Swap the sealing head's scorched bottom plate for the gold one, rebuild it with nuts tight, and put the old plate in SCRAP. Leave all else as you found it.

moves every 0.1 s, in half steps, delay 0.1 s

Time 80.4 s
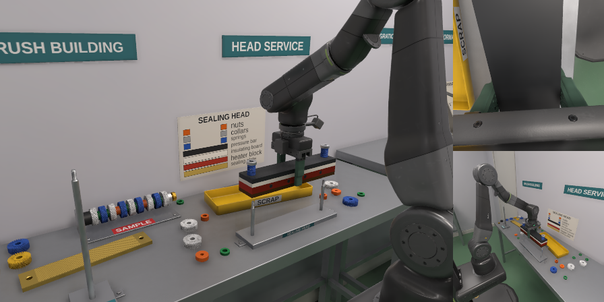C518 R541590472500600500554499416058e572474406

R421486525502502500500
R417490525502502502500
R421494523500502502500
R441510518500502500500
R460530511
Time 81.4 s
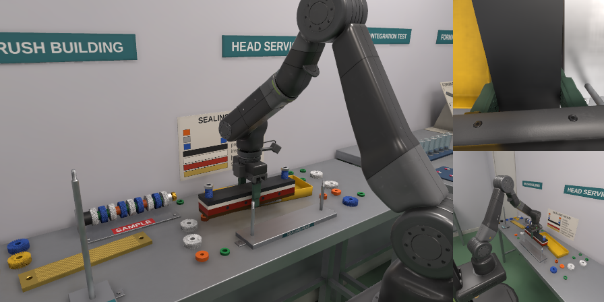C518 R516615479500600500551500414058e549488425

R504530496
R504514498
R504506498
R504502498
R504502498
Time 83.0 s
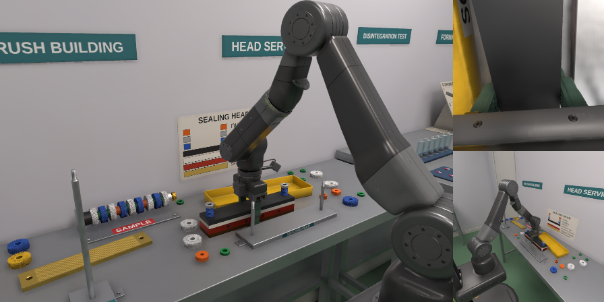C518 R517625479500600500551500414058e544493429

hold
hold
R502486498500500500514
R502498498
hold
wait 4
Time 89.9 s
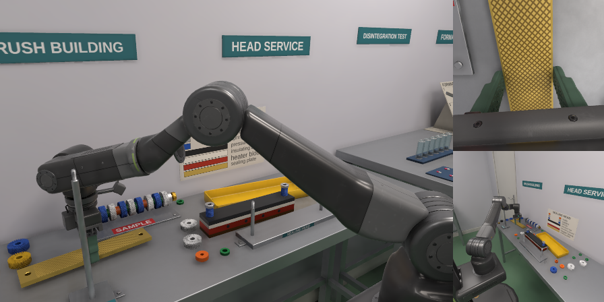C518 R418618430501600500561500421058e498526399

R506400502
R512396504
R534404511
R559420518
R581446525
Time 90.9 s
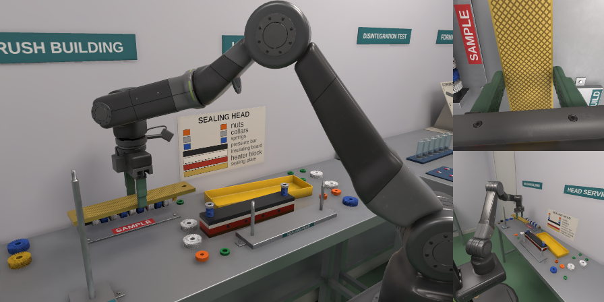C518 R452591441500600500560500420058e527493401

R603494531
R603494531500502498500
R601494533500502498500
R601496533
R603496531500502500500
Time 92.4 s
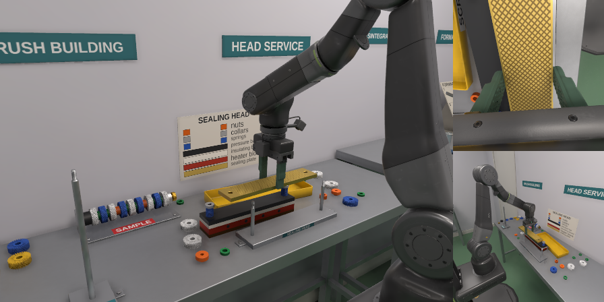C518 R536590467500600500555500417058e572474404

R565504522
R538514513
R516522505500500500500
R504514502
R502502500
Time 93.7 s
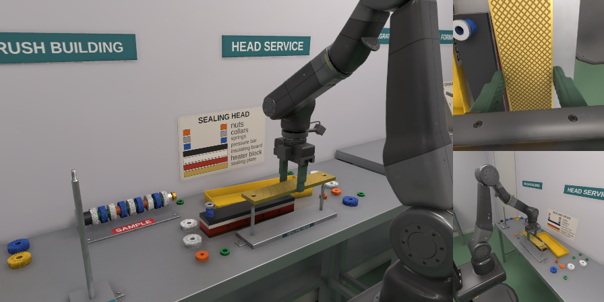C518 R545595470500600500555500416058e573474407

hold
hold
R502504498
R502514498
R500516500
R500514500
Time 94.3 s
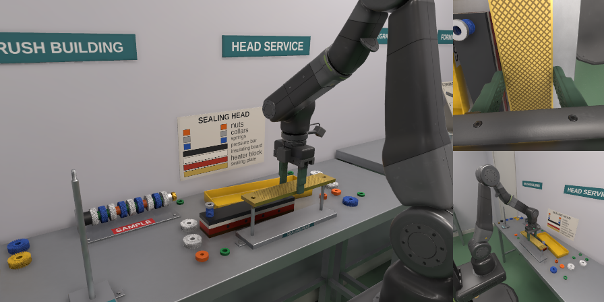C518 R545597470500600500555500416058e571475409

hold
R502498498
R502496498
hold
R500500498
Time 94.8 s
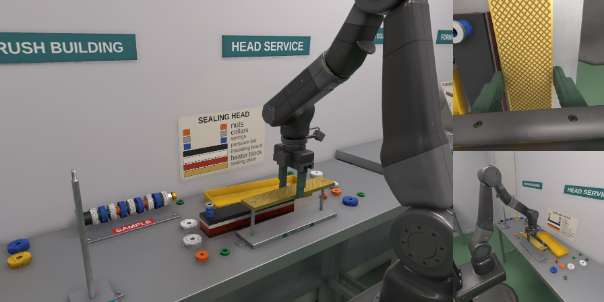C518 R545599470500600500555500416058e571475410

R500512498
R502528498
R502536500
R500538498
R500536498
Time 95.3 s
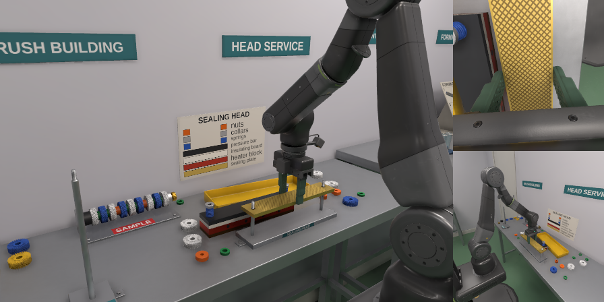C518 R545606470500600500554500416058e567478415

R502534498
R502536498
R502534498
R500528498
R500522498
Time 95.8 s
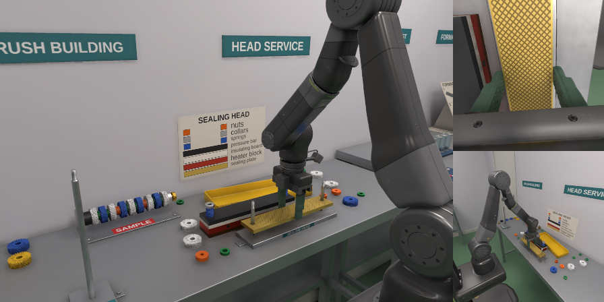C518 R545617470500600500554500416058e561482422

R500516498
R502512498
hold
R502498498
hold
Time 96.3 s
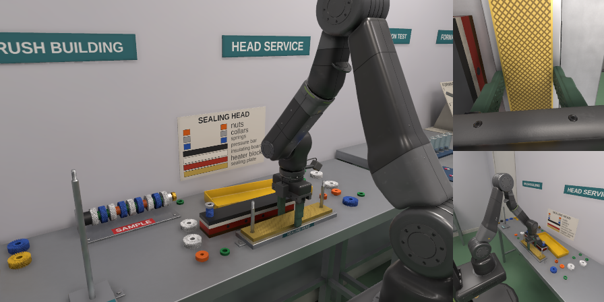C518 R545621470500600500554500416058e560483424

hold
R500500498500500500514
hold
hold
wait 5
R502476500
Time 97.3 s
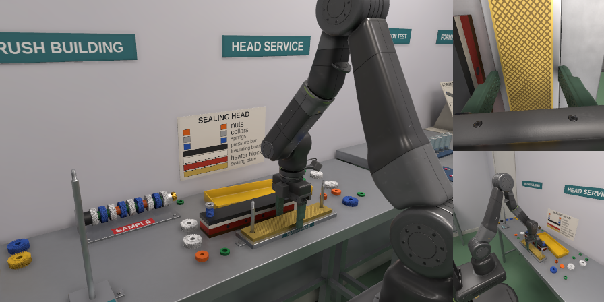C518 R545621470500600500555500416072e559483424

R502448500
R500422498
R498406500
R486402504
R470410511
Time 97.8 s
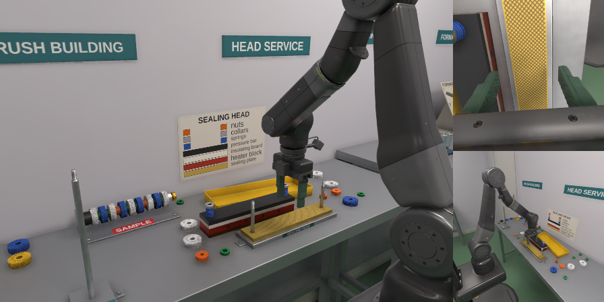C518 R544600471500600500554500416072e570476411

R445436522500504500500
R423462531
R421486531498504500500
R431502526500504500500
R455520517
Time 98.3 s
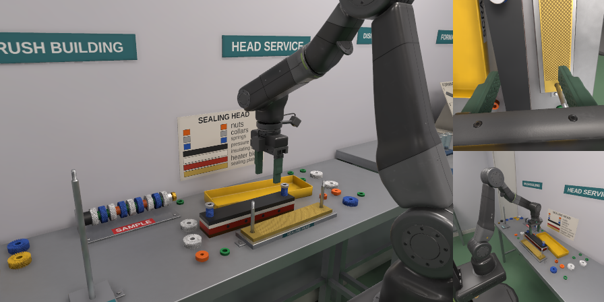C518 R526591478501600500552500414072e563478413

R476530509500502502500
R492520502
hold
hold
hold
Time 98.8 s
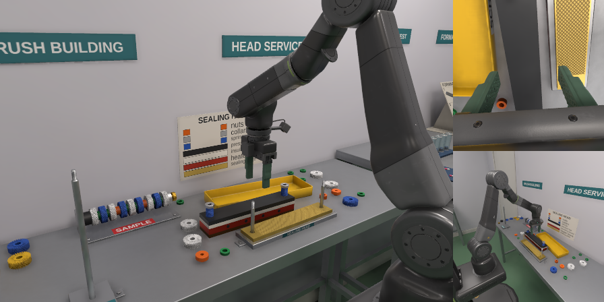C518 R522595479500600500551500414072e560480416

R492518498
R480540499
R476562497
R478574497
R488576498
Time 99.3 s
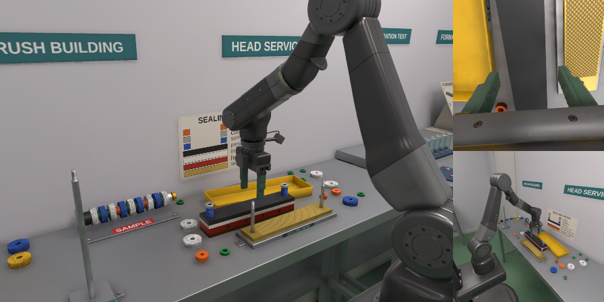C518 R517608479500600500551500414072e552485422

R498570498
R502552498
R502536498
R502522498
R502510498
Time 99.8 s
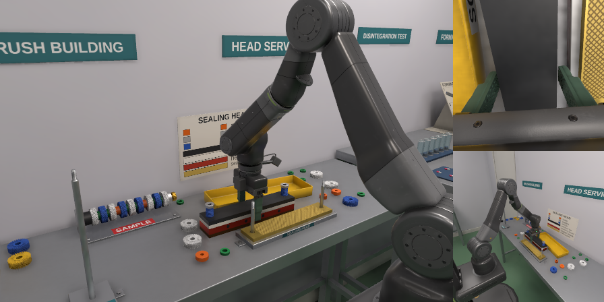C518 R517622479500600500551500414072e546491428

hold
hold
R500498500500500500460
R500500500500500500460
R502500500500500500460
hold
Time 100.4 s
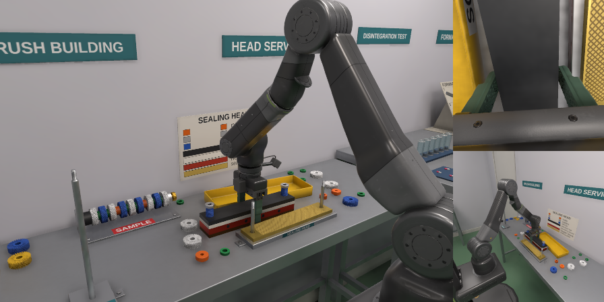C518 R517622479500600500551500414072e545492428

hold
R500498498500500500460
R500498498500500500490
R500498498500500500490
R500498498500500500490
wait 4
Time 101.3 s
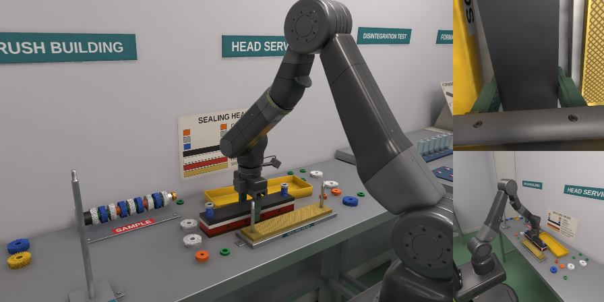C518 R517622479500600500551500414058e545492428

R500484500
R500466500
R502440500
R502420498
R500396500
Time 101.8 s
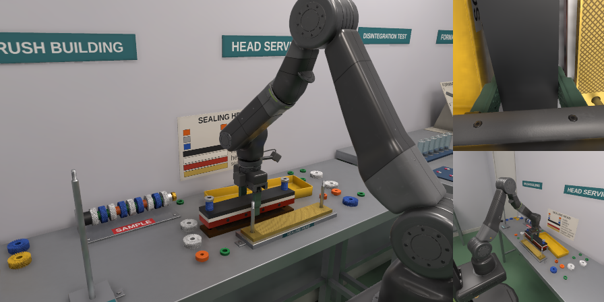C518 R517613479500600500551499414058e550487424

R502388500
R510398498
R524416493
R548442486500498500500
R571466478500496500500
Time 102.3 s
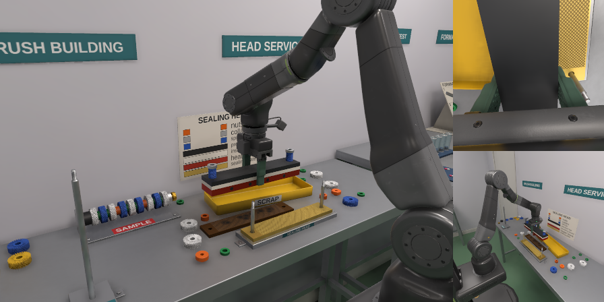C518 R522591477500600500552500414058e562478413

R585482473
R589488471502498500500
R577494475
R557498482500498500500
R532508489
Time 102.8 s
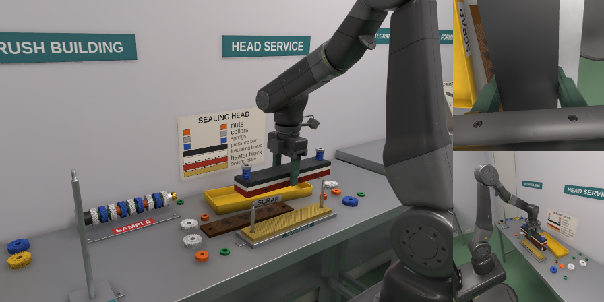C518 R543591471500600500554500416058e573474406

R514514494
R504506498
hold
hold
hold
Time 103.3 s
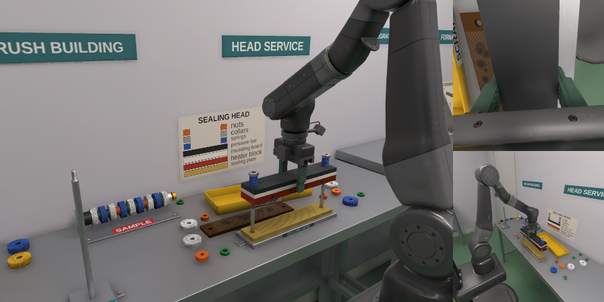C518 R545595470500600500554500416058e573474407

R500498500
R500506500
R500510498
R500506498
R500498498
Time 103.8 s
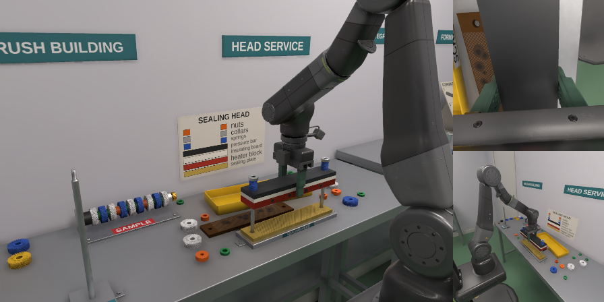C518 R545599470500600500554500416058e571475409

hold
R502488498
hold
R502492498
R502506498
R502524498
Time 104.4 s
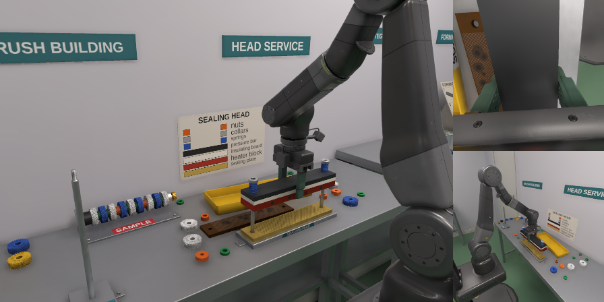C518 R545601470500600500554500416058e570476411

R500532498
R500532498
R502530498
R502530498
R502524498
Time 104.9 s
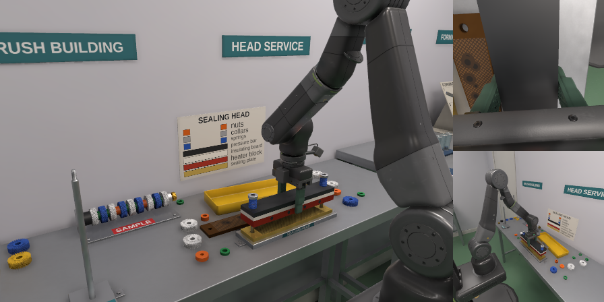C518 R545613470500600500554500416058e564480419

R500518498
R500512498
R502506498
R502496498
hold
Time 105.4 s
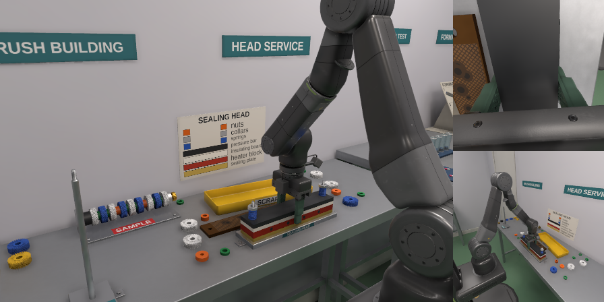C518 R545619470500600500554500416058e561482422

R500490498
hold
hold
R500500498500500500514
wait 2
R502500498
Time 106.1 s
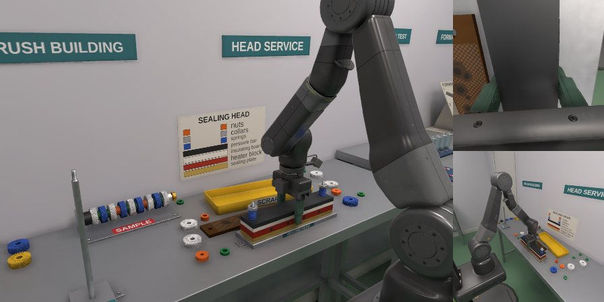C518 R545619470500600500554500416072e561482423

hold
hold
hold
R500472498
R502442500
R504414502
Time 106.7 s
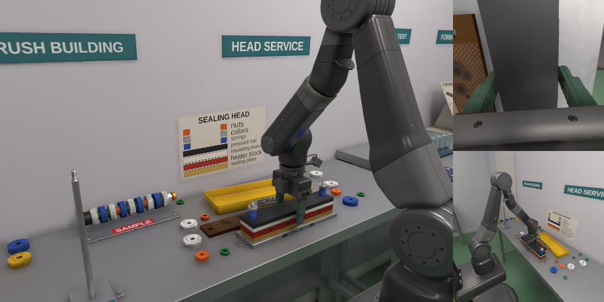C518 R545615470500600500554500416072e564480419

R508398506500496500478
R521404519500482500500
R537424539500466500500
R556456560500444500500
R570480576500424500500
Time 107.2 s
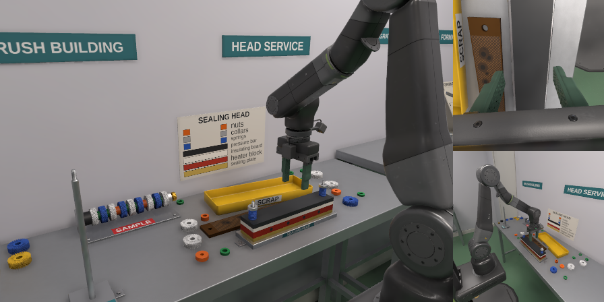C518 R551591477499600500569501428050e575474410

R581494585500416498500
R585498587500414498500
R585500589500414500500
R585500589502416500500
R585500589502416498500
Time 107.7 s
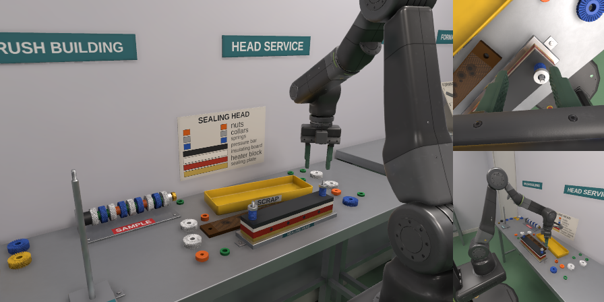C518 R574590501499600499600501500050e580480427

R581504585502416498500
R570520574500420500500
R556540558500432500500
R537568539502460498500
R521586521
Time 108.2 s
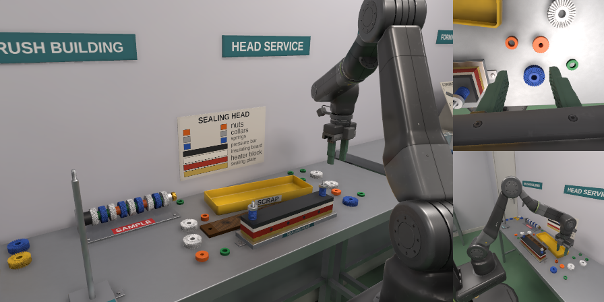C518 R593597521499600499576501564050e586490445

R508578506502498500500
R500558498
R498530496
hold
R500498498
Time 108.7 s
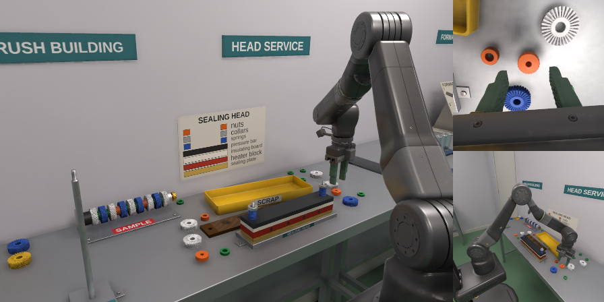C518 R595613523500600500575500566050e586495452

hold
R500502498500500500496
R500518498
R500536498
R500544498
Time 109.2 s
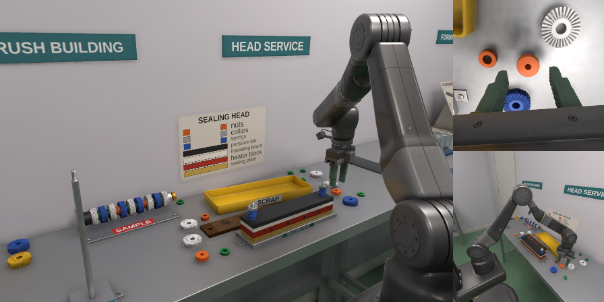C518 R595617523500600500575500566046e585497454

R500538498
R500524496
R500512496
hold
hold
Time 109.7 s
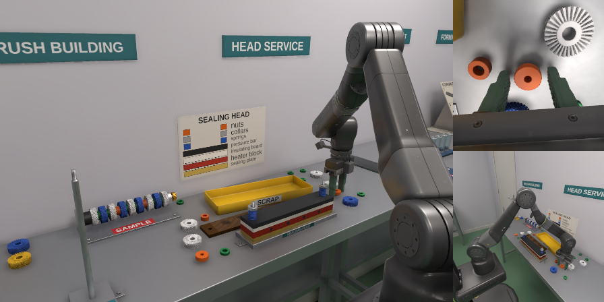C518 R595624523500600500575500566046e585500457

R500498498500500500476
hold
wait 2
R498498498
hold
hold
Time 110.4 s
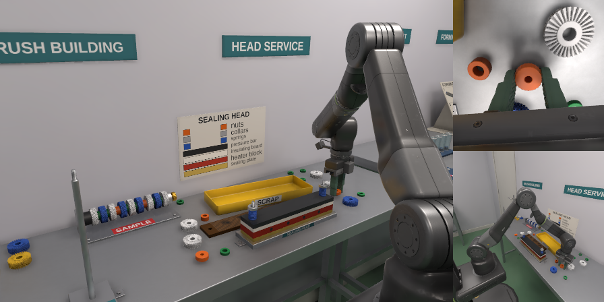C518 R595624523500600500575500566030e585500458

R500498498
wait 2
R500472498500476500500
R500444498500450500500
R500424498502432500500
R500418498500422500500
R498416496500418498500
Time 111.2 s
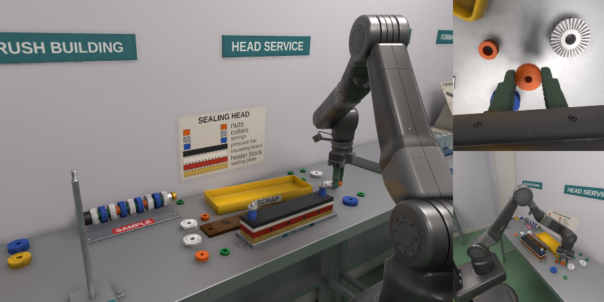C518 R595612523500600500542500591030e586494450

R496418492500416500500
R489428482500416500500
R483442473500416500500
R475458459500416500500
R468472447500418500500
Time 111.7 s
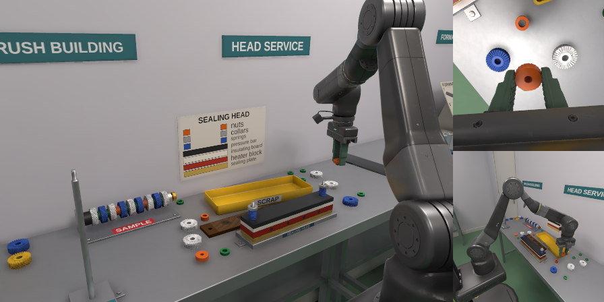C518 R593593519500600500464500593030e585485438

R462484437500418500500
R456494429500416500500
R454498425500416500500
R456498425500418500500
R456500429498420500500
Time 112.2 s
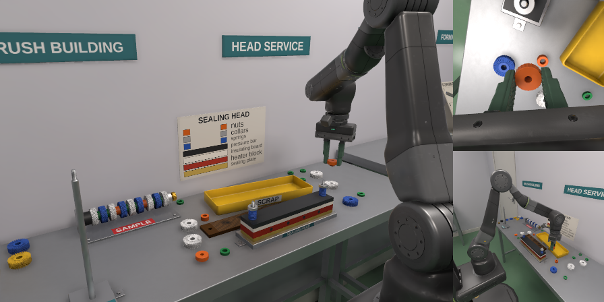C518 R581590501500600501408500538030e582478423

R460504435498424500500
R472514453500448502500
R485524472500472502500
R494518488
hold
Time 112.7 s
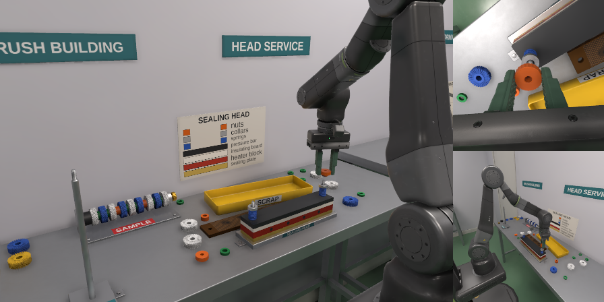C518 R573594488500600500401500489030e580476417

R500498498500500500500
hold
R500500498
R502508500
R502516500
R500518500
R500516498
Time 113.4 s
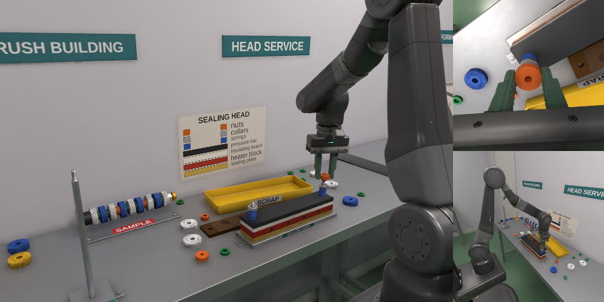C518 R573596488500600500401500489030e579477419

R500512498
hold
hold
R500502498500550500500
R500502498500600500500
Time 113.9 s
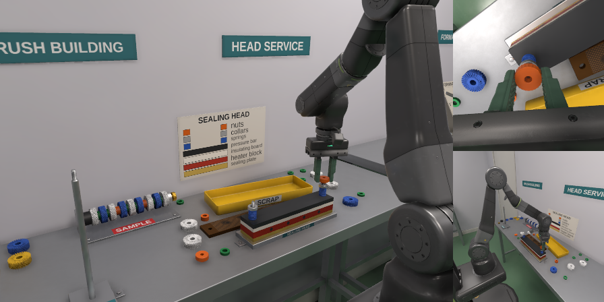C518 R573598489500600500400500504030e579477420

R500502498500616500500
R500502498500618500500
R500502498500618500500
R500502498500618500500
R498502498500620500500
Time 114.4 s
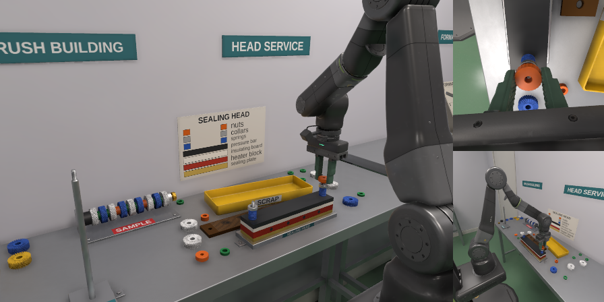C518 R573598488500600500459500591030e579477420

R498502498500620500500
R498502498500618500500
R498502500500618500500
R498502500500618500500
R498502500500610500500
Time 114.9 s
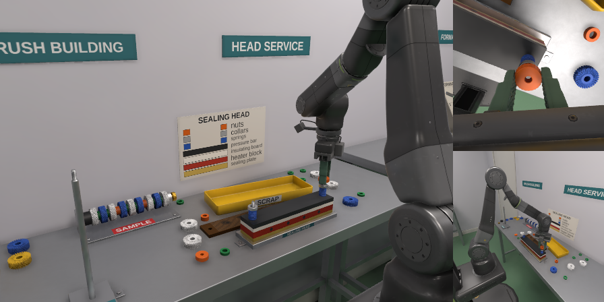C518 R573598488500600500565500576030e579477420

R498502500500570500500
hold
hold
hold
R500500500
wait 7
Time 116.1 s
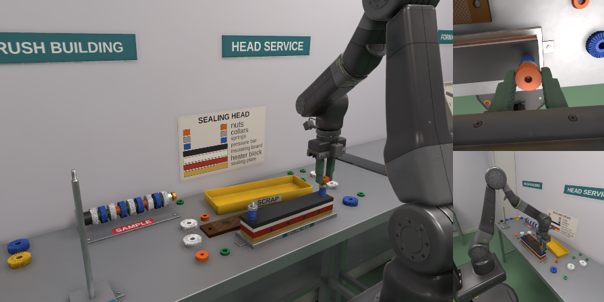C518 R573598488500600500585500553030e579477420

R500500498500500500514
hold
hold
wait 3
R500498500500490500500
R500500500500450500500
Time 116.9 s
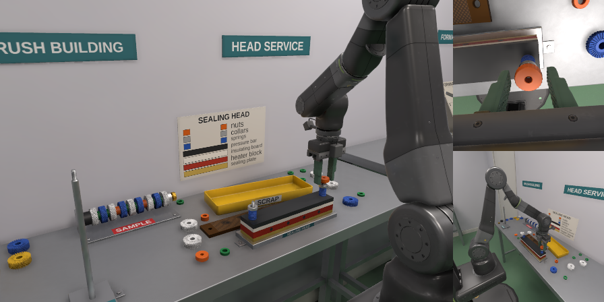C518 R573598488500600500584500554044e579477420

R500502500500410500500
R500502500500394500500
R500500500500392500500
R500498498500392500500
R502498500500402500500
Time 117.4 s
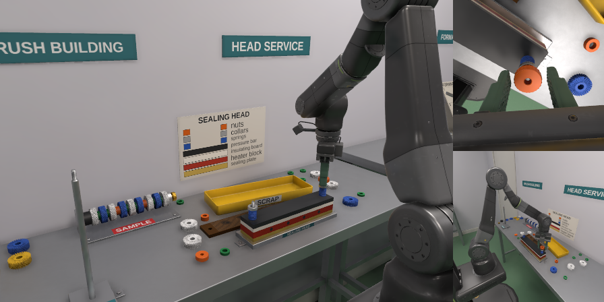C518 R573599488500600500513500599044e579477420

R510496510500442500500
R513496516500482500500
R490496504
R468498495
R456498501
